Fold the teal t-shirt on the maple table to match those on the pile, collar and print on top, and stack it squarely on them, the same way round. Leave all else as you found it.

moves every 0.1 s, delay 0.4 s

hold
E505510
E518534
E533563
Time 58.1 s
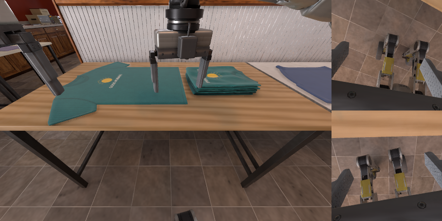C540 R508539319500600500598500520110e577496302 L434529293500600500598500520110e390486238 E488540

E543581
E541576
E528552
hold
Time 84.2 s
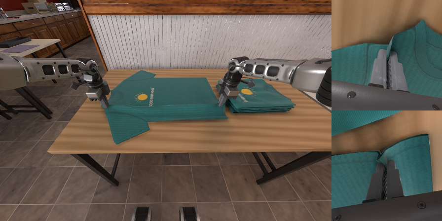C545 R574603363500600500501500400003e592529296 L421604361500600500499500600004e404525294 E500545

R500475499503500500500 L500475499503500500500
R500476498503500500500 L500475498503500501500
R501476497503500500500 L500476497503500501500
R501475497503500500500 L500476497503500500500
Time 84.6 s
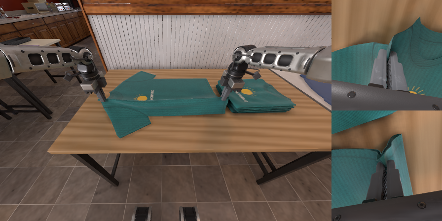C545 R574592363500600503501503400003e595523294 L421593361500600503499497600004e402520292 E500545

R500475497503500500500 L500475497503500500500
R500476497503500500500 L499475497503500500500
R500476496503500500500 L500476496503500500500
R500475496503500500500 L500476496503500500500
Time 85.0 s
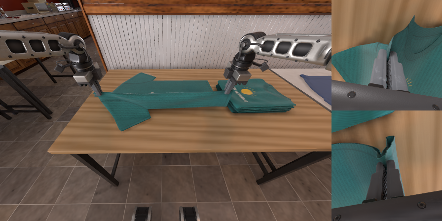C545 R574582362500600507501507400003e598518291 L421582360500600507499493600004e399513289 E500545

R500475496503500500500 L500475496503500500500
R500476496503500500500 L500476496503500500500
R501476496503500500500 L500476495503500500500
R501476496503500500500e504488491 L500476495503500500500
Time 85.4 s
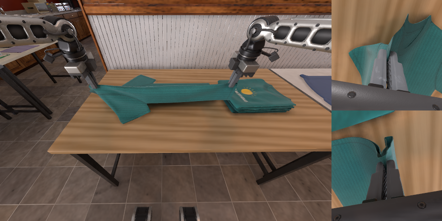C545 R574571361500599512501512401003e601513287 L421571359500599512499488599004e396509285 E500545

R500477495503500500500 L500476495503500501500
R500477495504500500500 L500477495504500501500e497489490
R500477495504500500500 L500477495504500500500e497490489
R500476494505500500500 L500476495504500500500
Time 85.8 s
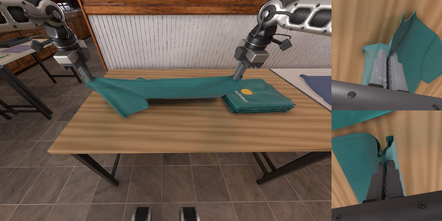C545 R574560359500599516501516401003e603509284 L421560357500599516499484599004e394505281 E500545

R500476494505500500500 L500476494505500500500
R501476494505500500500 L500476493506500500500
R500476493506500500500 L500477493506500500500
R500476492506500500500 L500477493506500500500
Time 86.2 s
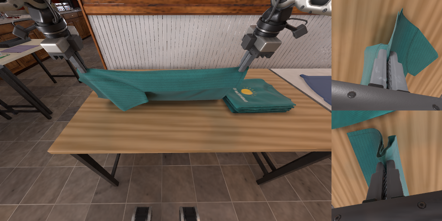C545 R574550357499598522501522402003e605505280 L421550355500598522499478598004e393501276 E500545

R500476491505500500500 L500476492505499500500
R500476491505500500500 L500476491505500501500
R501477491506500500500e506492487 L500476490506500501500
R501477490506500500500 L500476490506500500500
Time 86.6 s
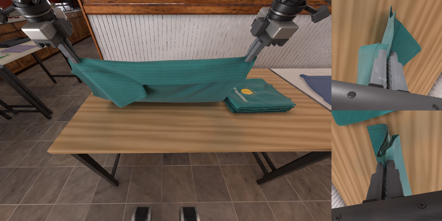C545 R574539354499596530501530404003e608502275 L421540352500596530499470596004e390498271 E500545

R500476489506500500500 L500477489505500500500
R500477489505500500500 L500478489505500500500
R500477489505500500500 L500477489506500500500e496495487
R501477488506500500500 L500477488506500500500
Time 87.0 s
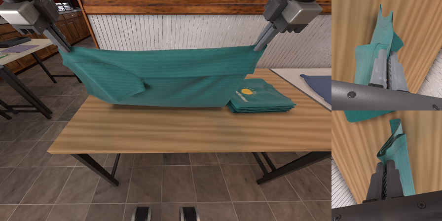C545 R574529350499593537501537407003e610499270 L421529348499593537499463593004e388496266 E500545

R501478488506500500500 L500477488506500500500
R500478488506500500500 L500478488505500501500
R500479488505500500500 L500479488505500501500
R500479487505500500500 L500479487506500500500
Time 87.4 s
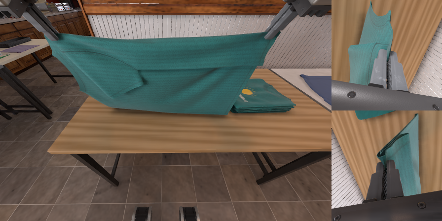C545 R574520345499590545501545410003e612498265 L421520343499589545499455589004e386495261 E500545

R500479486506500500500 L500480486506500500500
R501480486506500500500 L500480486506500500500
R501481487506500500500 L501480487506500500500e497503494
R500482487505501500500e502497489 L500481487505500500500
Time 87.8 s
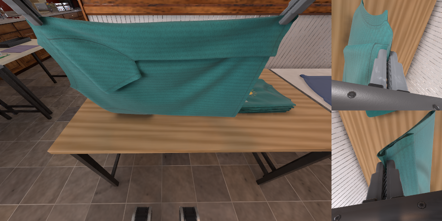C545 R575510340499585552501552415003e614497261 L421510338499585552499448585004e384494256 E500545

R500482486505501500500e502496488 L500483486505500500500
R500482485505500500500 L500482485505500500500e496503495
R501483484505500500500 L500483484505500501500e496504497
R501483484505500500500 L500484484505500501500e497503495
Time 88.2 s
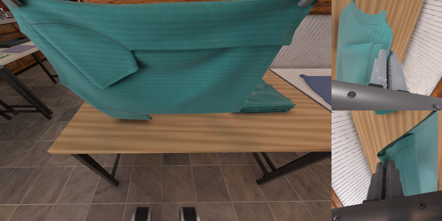C545 R575501334499580559502559420003e616496257 L422501332499580560499440580004e382495253 E500545

R500483483506500500500 L500484483506500500500
R500484482506500500500 L501483482506500500500
R501484481505500500500 L501484481505500500500e498503497
R501485481505500500500 L501484481505500500500e498503498
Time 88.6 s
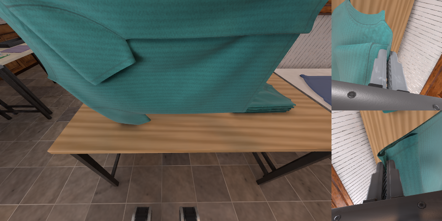C545 R575494328500576565501565424003e617495252 L422494325499576565499435576004e381496250 E500545

R500485480505500500500e503504497 L500485481505499500500
R500485479505500500500 L500485479505499500500
R501486480505500500500 L500486479505500500500e498502497
R501486479505500500500 L500486479505500500500
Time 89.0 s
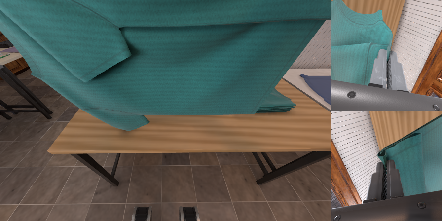C545 R575486320499570571501571430003e618495248 L422486318499570571500429570004e380497248 E500545

R500486478505500501500 L500487479505500501500
R500488479505500500500e502503498 L501488479505500501500
R501490482504500500500 L500489481504500500500
R501493487503500500500 L500492486503500500500e499501500
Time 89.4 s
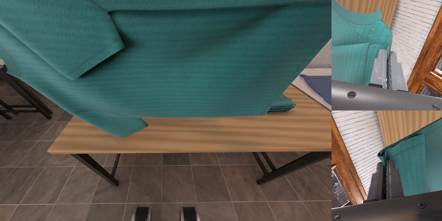C545 R575480311499565576501576435003e620496246 L422480309499565576499424565004e379498246 E500545

R500494490503500500500 L500495491503500500500e500502503
R500497495 L500497496
hold
R500499500 L500500500
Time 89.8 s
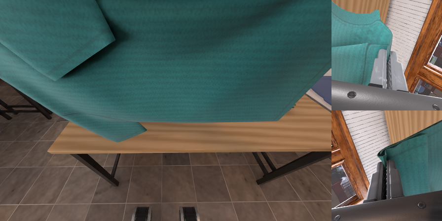C545 R575475302499559580501580441003e620497244 L422475300499559581499419559004e378498243 E500545

hold
hold
hold
hold
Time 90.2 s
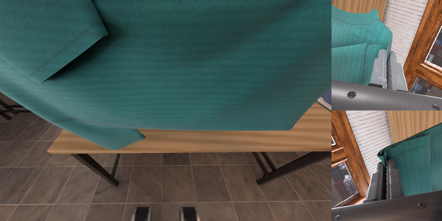C545 R575473300499557582501582443003e621497243 L422473297499557582499418557004e378498244 E500545

hold
hold
hold
hold
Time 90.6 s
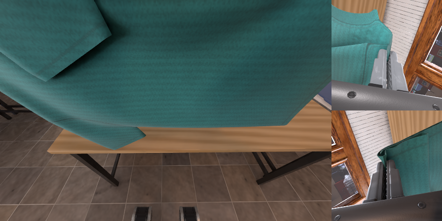C545 R575473299499557582501582443003e621497243 L422473297499557582499418557004e378498244 E500545

hold
hold
hold
hold
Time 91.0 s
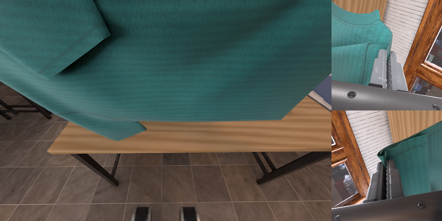C545 R575473299499557582501582443003e621497243 L422473297499557582499418557004e378498244 E500545

hold
hold
hold
hold
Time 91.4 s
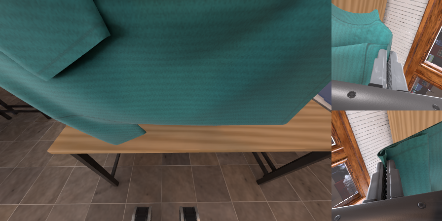C545 R575473300499557582501582443003e621497243 L422473297499557582499418557004e378498244 E500545

hold
hold
hold
hold
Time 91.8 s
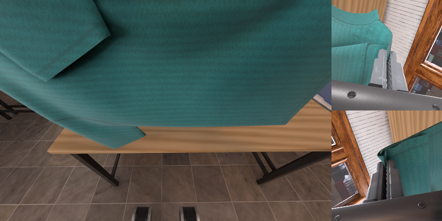C545 R575473300499557582501582443003e621497243 L422473297499557582499418557004e378498244 E500545

hold
hold
hold
hold
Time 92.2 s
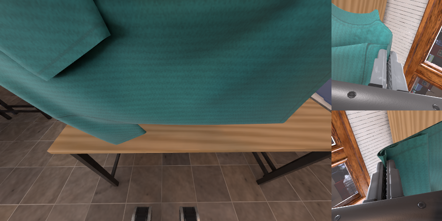C545 R575473300499557582501582443003e621497243 L422473297499557582499418557004e378498244 E500545

hold
hold
hold
hold
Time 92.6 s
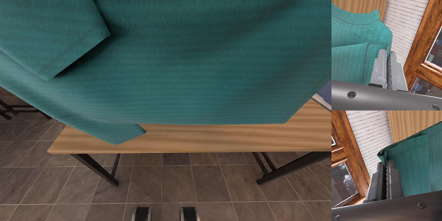C545 R575473300499557582501582443003e621497243 L422473297499557582499418557004e378498244 E500545

R500504499499500500500 L500504499499500500500
R500509499498500500500 L500509499498500500500
R500515499497500500500 L500514498497500500500
R500519498496500500500 L500518498496500500500
R500522498494500500500 L500522498494500500500
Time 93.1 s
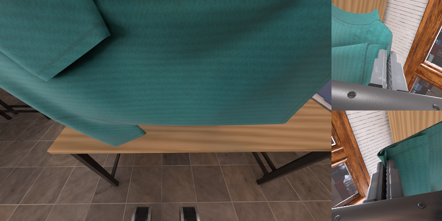C545 R575473299499558582501582442003e621497243 L422473297499557582499418557004e378498244 E500545

R500523498494500500500 L499524498493500500500
R501524499494500500500 L499524499494500500500
R501525499493500500500 L500524499494500500500
R500524499493500500500 L500524499493500500500
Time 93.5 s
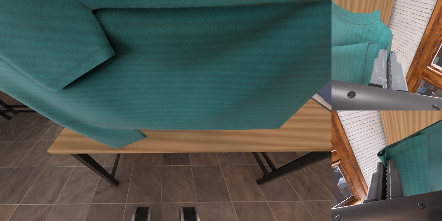C545 R575480299499562579501579438003e622500243 L422480297499562579499421562004e377500244 E500545

R500523500494500500500 L500523500494500500500
R500522500494500500500 L500523500494500500500
R500522500494500500500 L500522500494500500500
R500522501494500499500 L500522501494500500500
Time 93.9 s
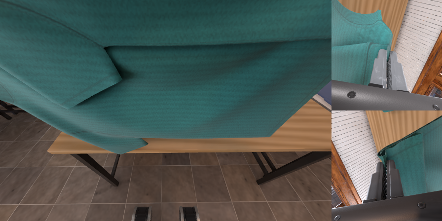C545 R575491298499569572501572431003e624504243 L422491296499569572500428569004e375505244 E500545

R500522503494501500500e502505498 L500522503494500500500
R500522505494500500500 L499521505494499500500
R500521506494500500500 L499521506494499500500
R500521508494500500500 L500521508494500500500
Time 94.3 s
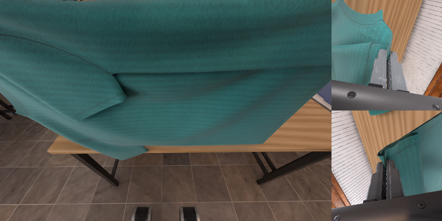C545 R575501298499575566501566425003e625508243 L422501296499575566500434575004e374509243 E500545

R500521509494500500500 L500521509494500500500
R500521510495500500500 L500521510494500500500
R500520512495500500500 L499520512495500500500e499503500
R500520513494500499500 L499520514495500500500e500501501
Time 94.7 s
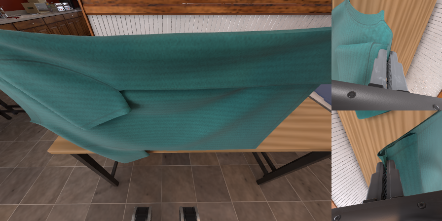C545 R575510301499581558501558419003e626510243 L422510298499581559499441581004e373512244 E500545

R500520514494500499500 L500520514494500500500
R500520516494500500500 L500520516494500500500
R500519517494500500500 L499519517494500500500
R500519518494500500500 L499519518494500499500
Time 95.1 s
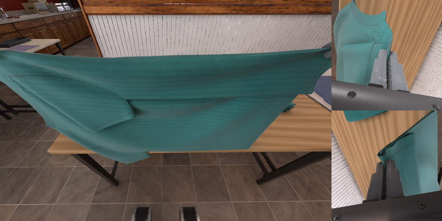C545 R575520306499586551501552414003e626512244 L422520303499586552499448586004e372514244 E500545

R500519519495500500500 L499519519495500500500
R500519520495500500500e495495511 L500518520495500500500
R500517520495500500500 L500518520495500500500
R500515520495500500500 L499516519495500500500
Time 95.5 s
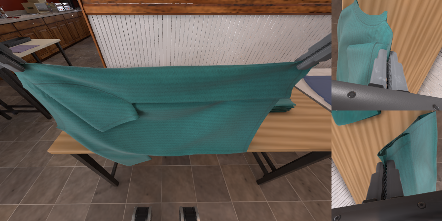C545 R575527312500590544501544410003e625512248 L422527309499590544499456590004e373514247 E500545

R499515518495500500500 L499514518495500500500
R499511514497500500500 L500511514496500500500
R500507510498500500500 L500508510
R500504505 L500503505499500500500
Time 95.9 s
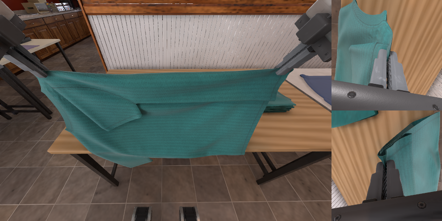C545 R575536321499593536501536407003e623511253 L422536319499593536499464593004e374514252 E500545

hold
hold
R501499499 L500500499
hold
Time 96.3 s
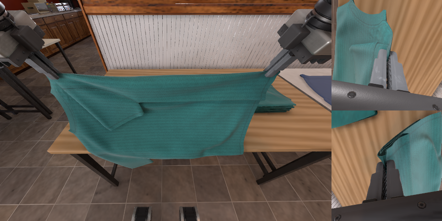C545 R575541327499595531501531405003e621510258 L422541325499595532499468595004e376513257 E500545

R500499500499500500500
hold
R500500500
hold
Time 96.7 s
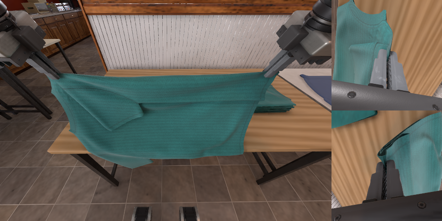C545 R575541327499595532501532405003e621510258 L422541325500595531499469595004e376513257 E500545

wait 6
B506500500
B519500500
B534500502
B546500503
